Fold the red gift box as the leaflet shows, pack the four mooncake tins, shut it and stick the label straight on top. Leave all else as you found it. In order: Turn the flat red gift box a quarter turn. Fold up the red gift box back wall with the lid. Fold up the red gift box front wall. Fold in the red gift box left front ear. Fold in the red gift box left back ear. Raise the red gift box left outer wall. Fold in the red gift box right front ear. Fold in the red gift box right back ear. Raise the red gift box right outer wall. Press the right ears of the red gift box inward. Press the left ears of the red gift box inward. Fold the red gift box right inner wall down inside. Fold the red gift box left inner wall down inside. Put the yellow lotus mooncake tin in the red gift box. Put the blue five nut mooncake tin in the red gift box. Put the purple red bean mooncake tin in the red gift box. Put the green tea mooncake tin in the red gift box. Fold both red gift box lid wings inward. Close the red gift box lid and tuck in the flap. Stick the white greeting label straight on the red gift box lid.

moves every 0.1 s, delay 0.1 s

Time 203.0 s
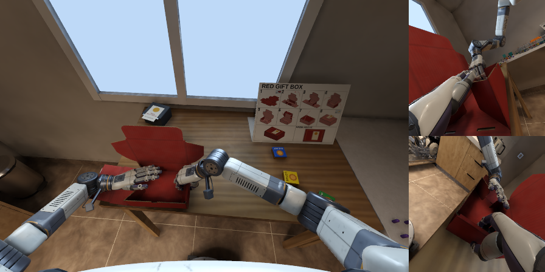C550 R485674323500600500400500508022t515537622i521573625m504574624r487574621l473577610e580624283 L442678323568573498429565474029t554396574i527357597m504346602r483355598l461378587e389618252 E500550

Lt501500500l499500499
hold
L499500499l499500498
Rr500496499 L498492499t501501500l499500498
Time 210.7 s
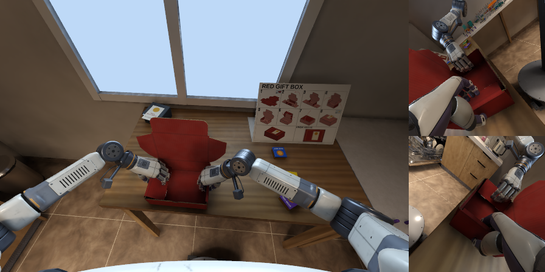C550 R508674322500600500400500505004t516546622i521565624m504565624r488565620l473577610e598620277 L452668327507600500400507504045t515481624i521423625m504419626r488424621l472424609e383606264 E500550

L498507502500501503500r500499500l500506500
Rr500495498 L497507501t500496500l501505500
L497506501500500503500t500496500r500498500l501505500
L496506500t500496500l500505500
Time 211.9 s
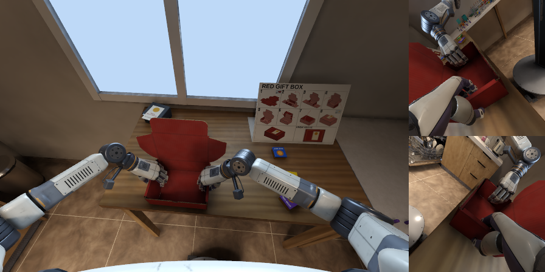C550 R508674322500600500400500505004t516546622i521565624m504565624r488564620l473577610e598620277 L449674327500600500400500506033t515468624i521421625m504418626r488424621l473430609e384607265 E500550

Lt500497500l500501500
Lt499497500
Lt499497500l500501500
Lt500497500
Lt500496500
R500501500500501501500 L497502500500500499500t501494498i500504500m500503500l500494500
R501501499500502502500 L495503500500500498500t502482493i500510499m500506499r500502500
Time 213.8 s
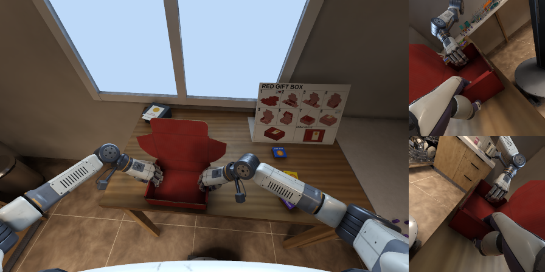C550 R508675322493600500401493511004t515547622i521565624m504566624r488566620l473577610e600621274 L445675328507600500401507507004t516450620i521431625m504429624r488429621l473427609e384608263 E500550

R501503500500500500500m501493497r500494497
R506503507503500501500 L504501507503499499500m501505499r500506499l500502500e501500503
R513503517507499502500 L512501516507498497500i500515496
R518503525510499503500 L519501522510498495500t502484492
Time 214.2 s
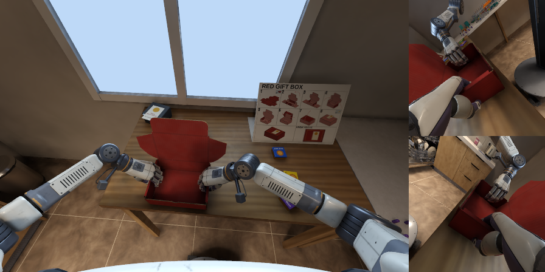C550 R508675322492600502401492510004t515547622i521565624m505566624r487566620l473577610e601620274 L445675328507600501401507508004t516450621i520431624m504430624r488430621l473428609e384608264 E500550

R521502528511498503500 L523501525511497494500
R520502528511499504500 L524501524511497494500
R519502528511499504500 L525501524511497494500
R518502527511499504500 L525501523511497494500t502482491i499512496r501506498
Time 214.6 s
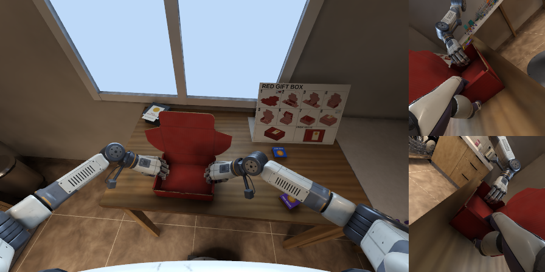C550 R515675332488598514401487507004t515546622i521565624m505565624r487566619l473577610e605618273 L453675337514598514401513506004t516451621i521433624m505431624r487431621l473428609e387611265 E500550

R517502528511499504500r501495498 L526501523511497494500
R517503528511499504500t501518492i499489497 L526501523511497494500i500511497m499502499
R516503528511499505500 L527501523511497494500t502480490i500510497r500505499
R516503527511499505500m500495498r500496499 L528502523511496493500m500501500
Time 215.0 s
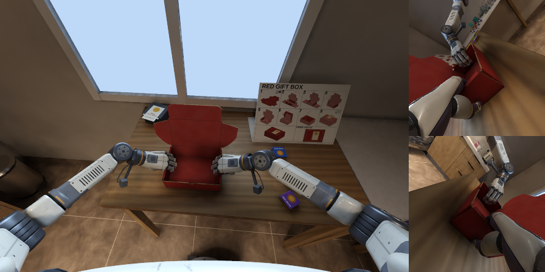C550 R522675342483595527402482503004t515545622i521563623m505564624r488565619l473577610e607617272 L460675347519594528402518505004t515453622i521435624m505432624r488431621l473428609e393615267 E500550

R514503526511499505500t502520491i500491497 L528502522511496493500l501502500
R514503526511499505500 L526503520511497494500t503478489i500508497
R513503527511499506500m500497499 L524504517509498495500i500507498m500502499l501501500
R507506520508499505500i500493498 L519507511506499496500i500506499
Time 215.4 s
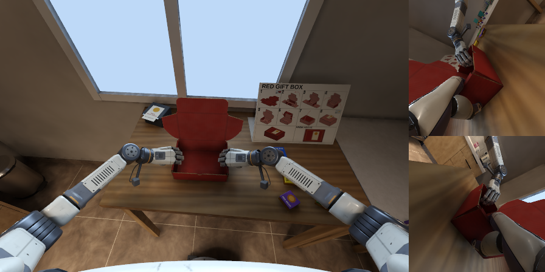C550 R530675354477588541403476499005t515543623i521562623m505563624r487565619l473577610e606618271 L469675357524587543403525503005t515455623i521437623m505433624r488432621l473428609e401621269 E500550

R501510511505499503500e492506501 L513510505
R496514503 L509513501t504472485i499508498r500503499l499501500
R495517502t504528485i499492498m499497499r500500501 L508516500
R495520502 L509519501
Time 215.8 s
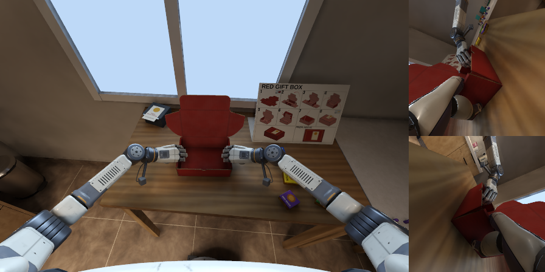C550 R532675359476586545404474498005t515542623i521562623m505563624r487565619l473577610e605619273 L472676360524586546403526501005t514456623i521437624m504434623r488433621l473428609e403622271 E500550

R494523502 L509522501501502498500
R494524502 L509522501
hold
hold
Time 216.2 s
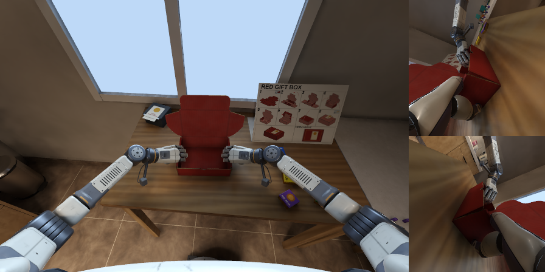C549 R532676360476585546404474500005t513542623i520561623m504563624r487566621l473577610e605619275 L472677361523585547403526500005t512456623i520438623m504434623r488433621l472428609e404623272 E500550

hold
hold
hold
R494521503t503516494i500496499m500498500 L509519502t504484493i500504499r500501500
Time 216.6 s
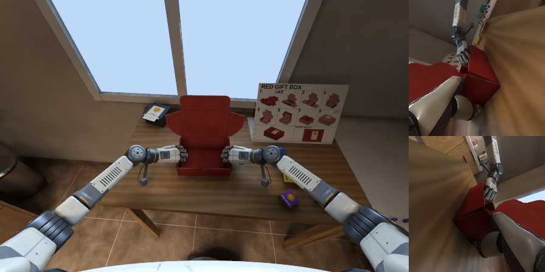C550 R532677360477586546403474500005t513543622i520561623m504563624r487566621l473577610e605619275 L472677361523585547403526500005t511456623i520438623m504434623r488433621l472428609e404623272 E500550

R493521503t500502500i500499500m500499500r500499500 L510519502t500498500i500501500r500501500l500501500
Rt500498500i500502500m500502500r500502500l500502500 L511519502t500502500i500498500m500498500r500498500l500498500
R493518503r500501500l500499500 Lm500501500
R494517503m500500499r500498500l500496500 L508516502m500504500r500501500l500501500
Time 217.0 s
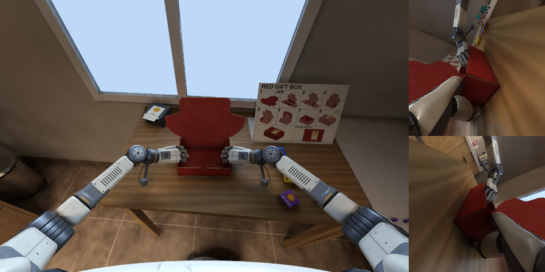C550 R531677360476586546404473499009t510537624i520561623m504563624r487566621l473577610e604620274 L473677360525585546404527501010t509462624i520439623m504434623r488433621l472428609e405623271 E500550

Rm500497500r500496500l500492500 L508516502m500506500r500505500l500505500
R495517502t503506498l500491500 Lt503493498l500506500
Rt503508498l500492500 Lt504492498m500503500
Rt504509498 Lt504490498
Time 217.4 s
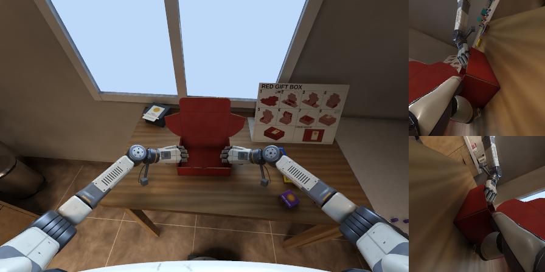C550 R531677360473585545404471497013t510534624i520563623m504562624r487563621l472569610e603620274 L474677360527585545404529503012t509465624i520436623m504439623r488436621l472432609e405624272 E500550

Rt504510498 Lt505489498
Rt505512497 Lt505488497
R496509501t505493500i500515502m500512501r500511501l500511500 L506509501t506501498i500493501m500494501r500495500l500496500
R497495500t507475500i500533501m500525501r500520501l499523500 L504495501t508504498i500489502m500493501e492496498
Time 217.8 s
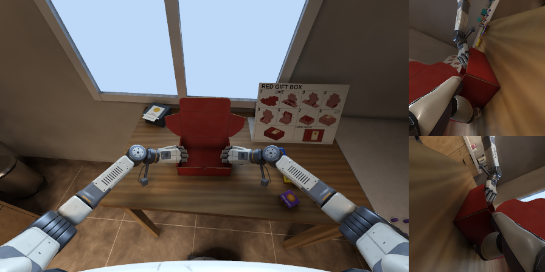C550 R531677360473585545404471497013t511535624i520563623m504561624r487563621l472566610e603620274 L473677360527585545404529503011t509464624i520436623m504440623r488437621l472432609e405624272 E500550

R497480500500500498500t508468499i500537499m500524501r500519501l499520500 L502479501500500502500t510506499i501487502m500493502r500495501e485489502
R499463500497502496500t506467498i501523499m500517500r500514500l501512499 L500463502497498504500t507506499i501495501
R500452499492503494500t501484499i501501500m500507500r500509500l501505498 L499452500492497506500t501506501i501503500m500498501
R501450498487505492500t498497500i500490501r500506500l501504499 L500448500487495508500t497505501i500507500
